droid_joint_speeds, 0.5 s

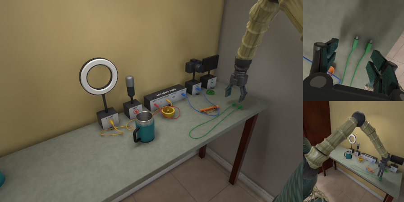R joints 132 9 -32 97 28 -40 31, 695 -572 72, 0 0 -100, -99 -13 0, 75. Torso joints 641. Base. Camera 147 355 624, 74 -44 -51, -53 -85 -4

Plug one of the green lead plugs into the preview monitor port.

[-0.04, 0.35, 0.09, -0.29, 0.01, -0.52, -0.11, 0.76, -0.001, 0.000, 0.000, 0.000]
